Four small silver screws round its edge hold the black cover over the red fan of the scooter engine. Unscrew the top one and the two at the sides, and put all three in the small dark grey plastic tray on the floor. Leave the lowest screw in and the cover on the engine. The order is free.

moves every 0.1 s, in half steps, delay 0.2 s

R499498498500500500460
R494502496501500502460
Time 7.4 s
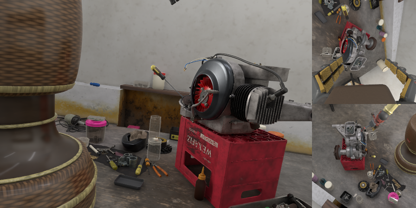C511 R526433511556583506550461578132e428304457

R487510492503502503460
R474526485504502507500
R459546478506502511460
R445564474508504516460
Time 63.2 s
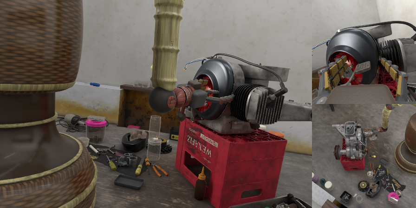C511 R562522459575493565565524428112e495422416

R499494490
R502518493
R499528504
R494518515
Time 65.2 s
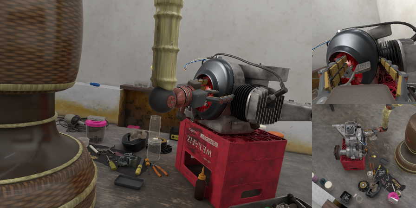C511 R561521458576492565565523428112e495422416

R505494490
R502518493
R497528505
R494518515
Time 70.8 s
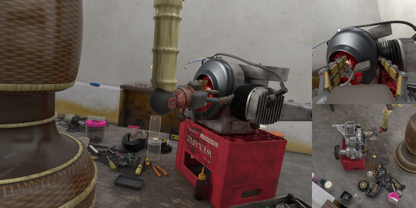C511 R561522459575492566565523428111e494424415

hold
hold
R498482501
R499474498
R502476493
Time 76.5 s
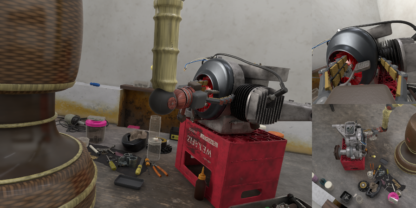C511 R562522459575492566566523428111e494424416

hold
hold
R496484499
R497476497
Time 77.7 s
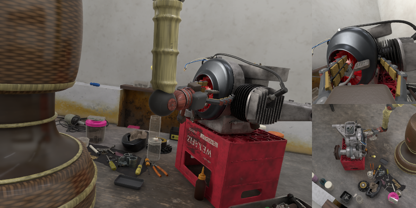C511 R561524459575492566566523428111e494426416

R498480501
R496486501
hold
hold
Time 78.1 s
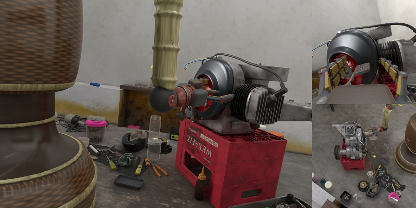C511 R562521458575492566566523428111e494423415

R496484499
R497476497
R498482494
R499496492
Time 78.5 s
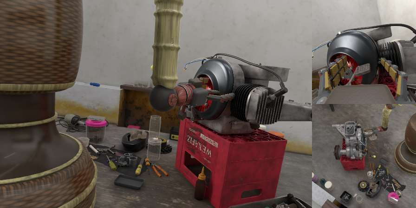C511 R561520458575492566566523428110e494421415

R499518496
R497528505
R496518512
R496500512
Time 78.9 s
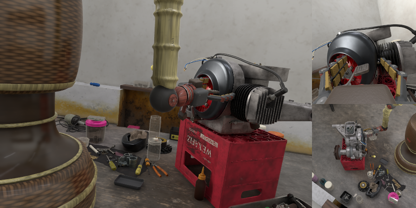C511 R561523458574492566566523428110e494425415

R497484505
R496480499
R497482499
hold
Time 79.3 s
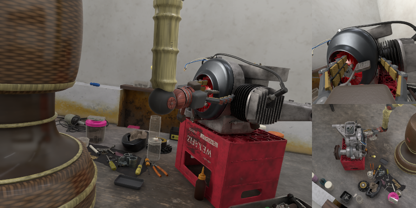C511 R561522459575492566566523428110e494424416

hold
hold
hold
R499496498
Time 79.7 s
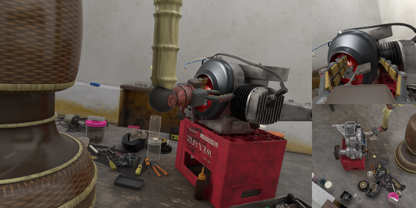C511 R561521459575492566566523428110e494423415

R498498492
R486502483
R469504476
R448502469
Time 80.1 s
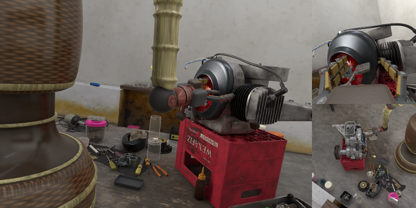C511 R560522457575492566566522428110e494424414

R433500463499500498460
R431500464497500497460
R443498468494498494460
R468496473485496486500
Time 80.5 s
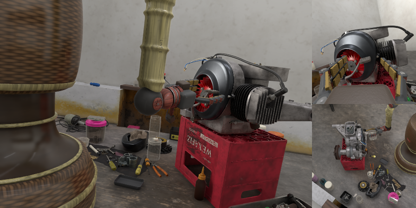C511 R547523450575492566566521428110e490424406

R492496475479494480500
R507496477474494477460
R511496477472494478460
R511496477472494478460
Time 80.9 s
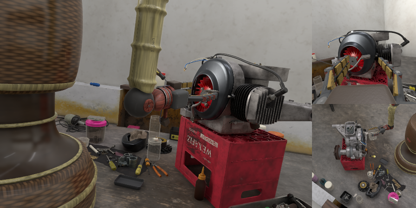C511 R544523444571492570570502429089e487424399

R512496479471494476460
R512496479471494476460
R512494479471494476460
R511494477471494476460
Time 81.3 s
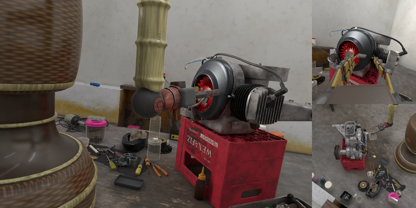C511 R547523440567496574571474434063e486422394

R514494479474494477463
R516496484474494477500
R518496492471494476500
R523498499471496476500
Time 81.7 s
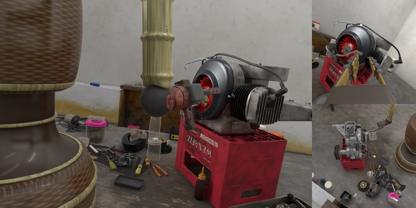C511 R550523435563500578567450446028e485420391

R525498505471496476500
R526498508471494476500
R527494506471494476500
R525496506472494478500
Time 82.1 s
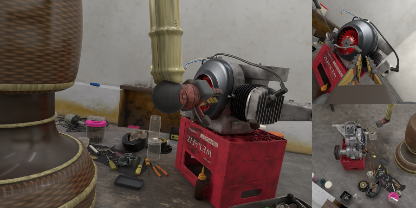C511 R555523436560506580558428462018e487418393

R525498506472494478500
R526498508471494476500
R526498508471496476500
R524496509473496475500
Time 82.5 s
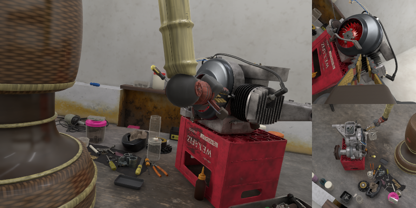C511 R561524437558513581545413481018e488416395

R520498510473494475500
R515500514472494478500
R514498517472496480500
R511496513480496483500
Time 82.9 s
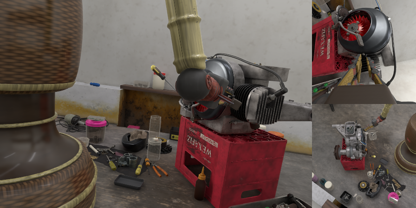C511 R566524440557519580529404502018e489414398

R505496509487498487500
R501496504494498494500
hold
hold
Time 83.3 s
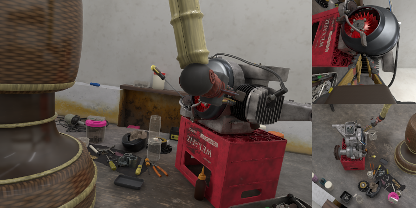C511 R568524442558522579520403513018e489412400

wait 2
R502496506500502500500
R504496513
R505496515
R502498514
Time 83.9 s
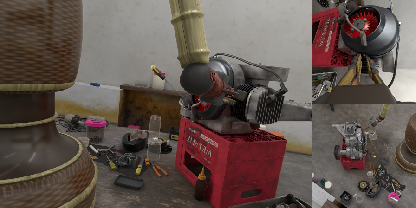C511 R568524443558523578520403513018e490411401

R502498512
R500498513
hold
R499496504
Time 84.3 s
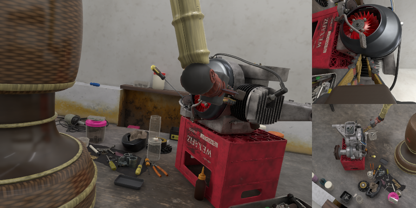C511 R569525446558523578520403513018e490412403

R501496502500500500500
hold
hold
R501496502500500500490
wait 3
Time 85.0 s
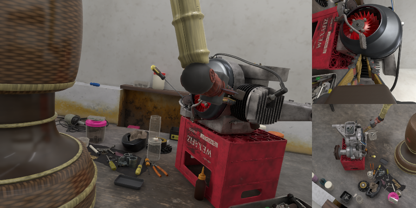C511 R569525446558523578520403514018e490411403

hold
hold
R501494502
hold
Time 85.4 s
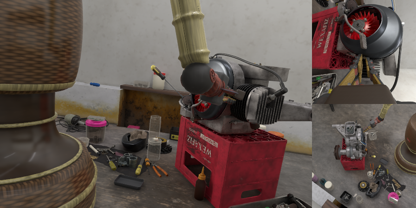C511 R569525446558524578520403514008e490411403

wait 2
R498496501
R494496500
R489498497
R486500496
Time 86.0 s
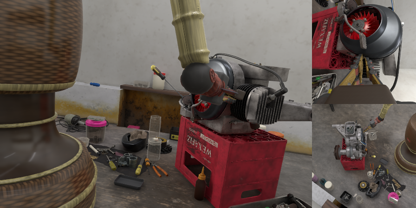C511 R569525446558523578520403514008e490411403

R484500495
R484500495
hold
hold
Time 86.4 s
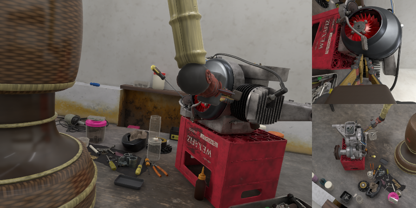C511 R566525445558523578520403514005e489411402

hold
R497496499
R500496500500500500513
hold
R502494499
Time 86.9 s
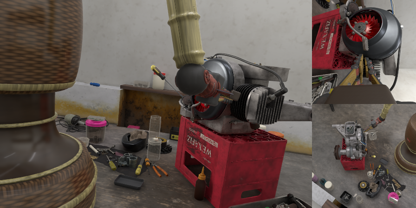C511 R566525445558523578520403514005e489411402

R504492499
R508492499
R508492499
R506492500
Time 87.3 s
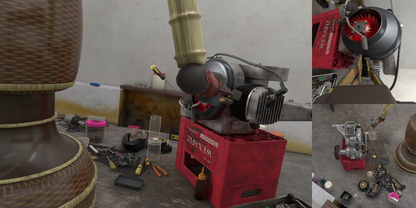C511 R567525445558523578520403514018e490411402

R506492498
hold
hold
hold
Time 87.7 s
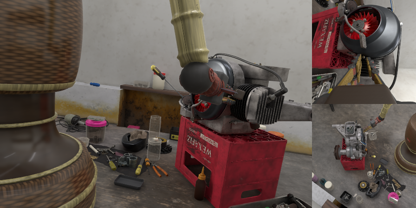C511 R568524444558523578520403514018e490411402

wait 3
R501498508
R502500514501498497500
hold
R499496504
hold
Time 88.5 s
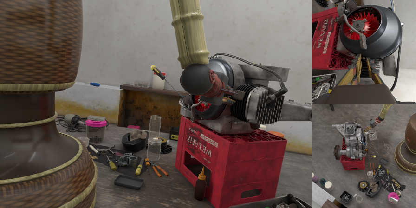C511 R569525446557522579520403513018e490412403

R498496501
R498496501500500500500
hold
hold
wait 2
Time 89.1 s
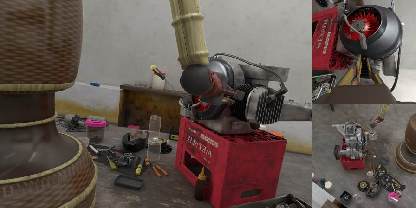C511 R569525446558522579520403513018e490412403

hold
hold
R499496503
R499496504
